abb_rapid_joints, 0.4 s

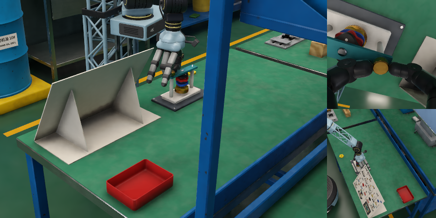R joints 45 29 -3 105 1 45 40, 496 -478 976, 1 -3 -100, 2 -100 3, 22, tips 0 -25 158, 30 124 157, 0 21 160, -30 123 158. Torso joints 485. Base. Camera 1174 -1846 1640, -41 78 -47, 88 47 2
MoveAbsJ [44.8,28.8,-3.2,105.2,1.0,44.6,40.3], vmax, fine, tool0;
g_MoveTo 22.4;
Set_thumb [0.0,-25.0,158.1];
Set_index [30.3,124.2,157.0];
Set_middle [0.0,20.8,159.9];
Set_ring [-30.3,123.1,158.0];
Set_torso [484.6];
Set_base [0.0,0.0,0.0];

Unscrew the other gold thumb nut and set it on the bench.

MoveAbsJ [53.0,29.1,6.9,105.1,-5.2,44.4,10.7], vmax, fine, tool0;
g_MoveTo 4.0;
Set_thumb [0.0,-16.0,153.6];
Set_index [30.3,112.1,166.8];
Set_middle [0.0,6.4,153.0];
Set_ring [-30.3,111.1,167.4];
Set_base [0.0,-0.1,0.0];
